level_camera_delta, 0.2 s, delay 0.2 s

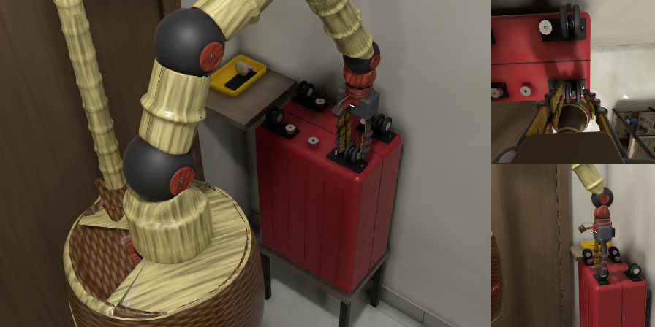R 213 1145 1246, 0 100 1, 77 1 -63, 46. Camera 1206, -4 69 72, 100 5 0

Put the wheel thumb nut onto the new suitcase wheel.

R484462514500467500493
